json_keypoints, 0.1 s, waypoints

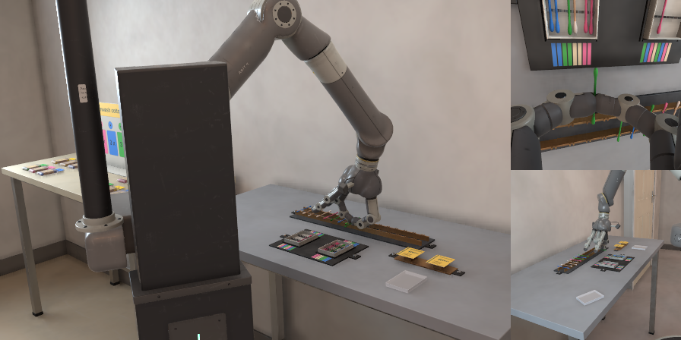R 213 -506 49, 24 12 -96, 85 46 27, 0, tips 0 -11 157, 30 108 170, 0 6 159, -30 112 168. Base. Camera -1118 135 580, 93 -26 -24, -28 -96 -5
{"arm": {"points": [184.1, -520.1, 164.4, 204.7, -510.2, 46.1, 221.7, -501.1, 51.5], "thumb": [0.0, -10.7, 156.7], "index": [30.3, 108.1, 170.1], "middle": [0.0, 6.3, 159.0], "ring": [-30.3, 111.9, 167.6]}, "base": [0.0, 0.0, 0.000]}

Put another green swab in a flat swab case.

{"arm": {"points": [127.4, -455.2, 161.1, 146.3, -445.2, 42.6, 163.4, -436.3, 47.8], "thumb": [0.0, -9.0, 155.7], "index": [30.3, 112.5, 166.9], "middle": [0.0, 4.6, 157.6], "ring": [-30.3, 113.2, 166.9]}, "base": [0.6, 0.0, 0.000]}
